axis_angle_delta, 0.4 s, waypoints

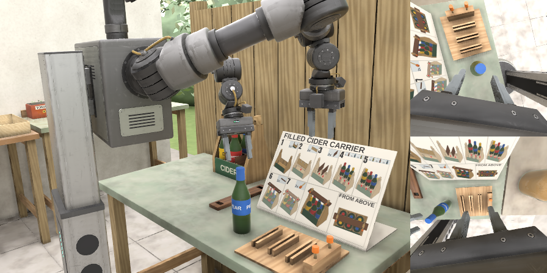R 500 -350 340, 0 -1 -100, 41 -91 1, 42. L 365 -136 246, -11 -38 -92, -97 26 1, 58. Camera -253 -1112 592, 44 86 -23, 88 -47 -5

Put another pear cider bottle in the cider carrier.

right position: 0.0 0.0 0.0; rotation: 0.18 0.03 -0.98 0.1
left position: -0.9 -2.0 0.0; rotation: -0.98 0.01 -0.21 2.0
